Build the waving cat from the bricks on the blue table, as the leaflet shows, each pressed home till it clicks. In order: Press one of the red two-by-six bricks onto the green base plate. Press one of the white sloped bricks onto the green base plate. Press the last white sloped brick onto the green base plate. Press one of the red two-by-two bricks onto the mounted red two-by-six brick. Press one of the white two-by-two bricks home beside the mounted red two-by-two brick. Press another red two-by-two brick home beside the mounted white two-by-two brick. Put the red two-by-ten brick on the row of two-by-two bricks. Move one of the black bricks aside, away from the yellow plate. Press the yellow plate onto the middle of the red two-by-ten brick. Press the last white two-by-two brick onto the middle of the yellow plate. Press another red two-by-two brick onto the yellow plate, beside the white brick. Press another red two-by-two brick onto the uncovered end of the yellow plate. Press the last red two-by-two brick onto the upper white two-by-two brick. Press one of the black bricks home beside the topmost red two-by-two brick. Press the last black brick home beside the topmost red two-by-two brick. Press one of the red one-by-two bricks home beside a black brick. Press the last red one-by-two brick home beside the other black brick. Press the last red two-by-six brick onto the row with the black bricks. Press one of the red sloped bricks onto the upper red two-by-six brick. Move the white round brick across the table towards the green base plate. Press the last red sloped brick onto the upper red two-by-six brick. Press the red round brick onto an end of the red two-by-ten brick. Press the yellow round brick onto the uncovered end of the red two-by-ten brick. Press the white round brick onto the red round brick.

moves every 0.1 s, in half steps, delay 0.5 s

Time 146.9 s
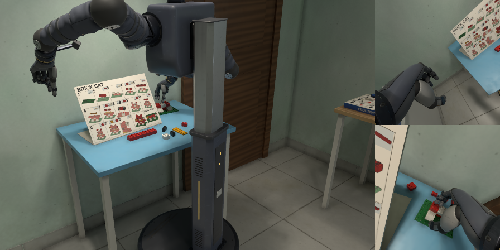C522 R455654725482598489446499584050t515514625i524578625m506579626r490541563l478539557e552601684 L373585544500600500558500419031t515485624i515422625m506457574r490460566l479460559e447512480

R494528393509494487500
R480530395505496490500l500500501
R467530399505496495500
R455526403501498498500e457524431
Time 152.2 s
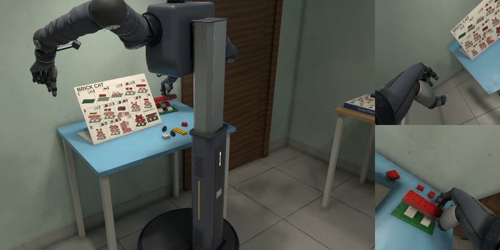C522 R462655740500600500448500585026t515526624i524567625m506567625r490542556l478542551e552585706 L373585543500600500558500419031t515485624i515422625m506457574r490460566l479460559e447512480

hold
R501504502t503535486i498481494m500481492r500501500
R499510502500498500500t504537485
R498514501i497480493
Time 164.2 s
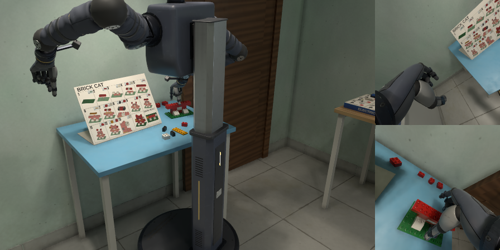C522 R477657725500600500454500589069t515490624i515604624m506544574r490540566l479539560e565580699 L373585544500600500558500419031t515485624i515422625m506457574r490460566l479460559e447512480

R497516397t500504500i500497500m501500500r499500500l500500499
R501516396498498501500t500499500m500500501r500500501
R503516395t499497500m500500501r500500501l500500501e500526434
R503516395e497522432
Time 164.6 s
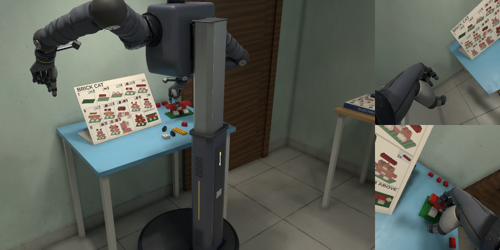C522 R475655705500600501454499589042t515507624i515585626m506544574r490540566l479539560e566587690 L373585543500600500558500419031t515485624i515422625m506457574r490460566l479460559e447512480

R504516397e497520430
R506518398500498500500
R508518404
R507522423
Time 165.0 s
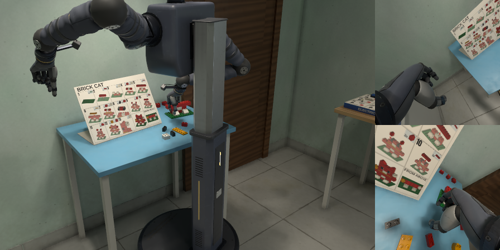C522 R475658682500600500453500588030t516516624i515577626m506544574r490540566l479539559e566596675 L373585543500600500558500419031t515485624i515422625m506457574r490460566l479460559e447512480

R504524447
R503516474
hold
hold
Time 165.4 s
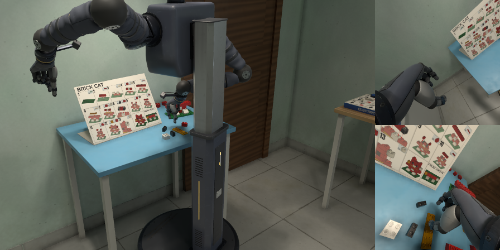C522 R476662660500600500452500588031t515515624i515579626m506544574r490540566l479539560e565600659 L373586543500600500558500419031t515485624i515422625m506457574r490460566l479460559e447512480

hold
hold
hold
R498512499t500506500i500495500
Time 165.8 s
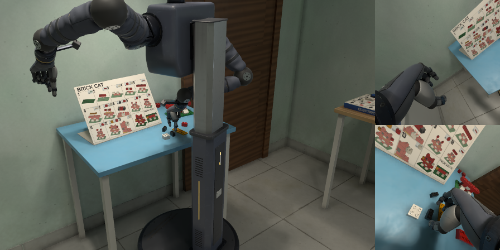C522 R477666647500600500452500588031t515515624i515579626m506544574r490540566l479539560e564601651 L373585543500600500558500419031t515485624i515422625m506457574r490460566l479460559e447512480

R498524499500502500500
R498528499i500494500
R499528498t500504500i500494500
R500522500t500504500i500494500e491506507
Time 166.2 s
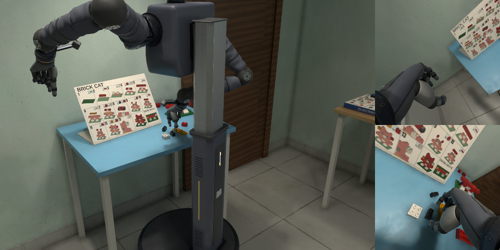C522 R477666647500600500452500588031t515515624i515579626m506544574r490540566l479539560e565601651 L373585543500600500558500419031t515485624i515422625m506457574r490460566l479460559e447512480

R500514500i500494500
Rt500504500i500494500
Rt500504500i500496500
Rt500502500i500496499
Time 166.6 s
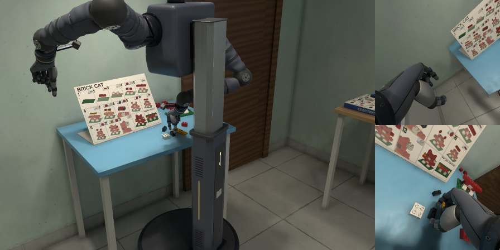C522 R476671647500600500453500588023t515521624i515573626m506544574r490540566l479539560e563602650 L373585543500600500558500419031t515485624i515422625m506457574r490460566l479460559e447512480

R500496500t501506499i501492498m500500498r500500498l500500499
R501474502t501510497i502488496m500500497r500500497l501500497
R502452506500494500500t501512497i501488497m500500497
R502456520500482500500t501513497i501488497m500500497r500500497l501501497
R502474535500470500500m500500497r500500497l501500498
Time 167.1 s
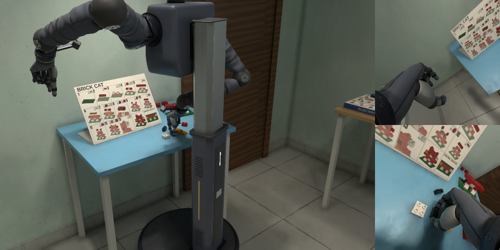C522 R476673647500600500453500588017t515524625i515568626m506544574r490540566l479539560e562603651 L373585543500600500558500419031t515485624i515422625m506457574r490460566l479460559e447512480

R503488545500464500500m500500497l500500498
R502494549500464500500m500500497r500500497l500500498
R502498551500464500500
R502500549500464500500m500500497r500501497l500501498e501462599
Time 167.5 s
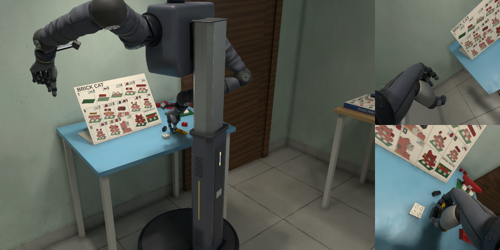C522 R476668647500600500451500587016t515524624i516566625m506544572r490540564l479539557e564601651 L373585543500600500558500419031t515485624i515422625m506457574r490460566l479460559e447512480

R501500548500464500500
R504500549500464500500m500500497r500501498l500501498
R504500551500464500500
R502500549500464500500
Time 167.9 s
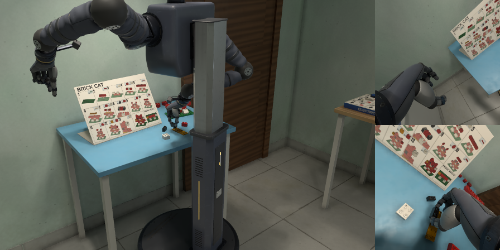C522 R477664656500600500431500573016t515524624i515566625m506544568r490540560l479540555e567596668 L373585543500600500558500419031t515485624i515422625m506457574r490460566l479460559e447512480

R502500549498464501500t500513497m500501498r499501499l500501499
R502500549498464501500
R503504547500464500500
R503508545500466500500r500502499
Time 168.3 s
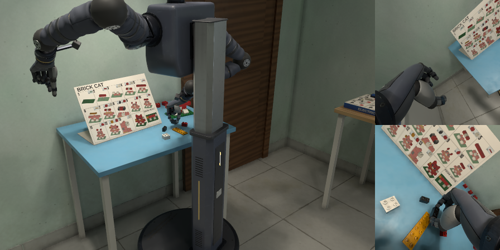C522 R477664667500600500414500551016t515524624i515566625m506544565r490541558l478541552e567587688 L373585543500600500558500419031t515485624i515422625m506457574r490460566l479460559e447512480

R502514537500474500500
R501520525500484500500
R501514512
R501506502500498500500
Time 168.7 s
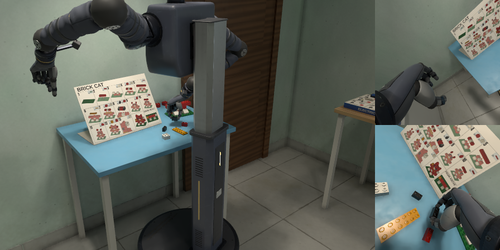C522 R478664678500600500403500526016t515525624i515566625m506545563r490542556l478542551e564576704 L373585543500600500558500419031t515485624i515422625m506457574r490460566l479460559e447512480

hold
R500500500
R500500500
R500512500
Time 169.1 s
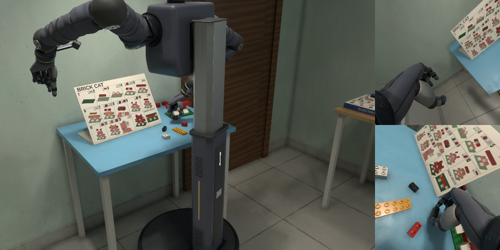C522 R478667686500600500400500506016t514525624i515566625m506545562r490543556l478542551e561570710 L373585543500600500558500419031t515485624i515422625m506457574r490460566l479460559e447512480

R500522500
R500522500
R500518500
R500512500
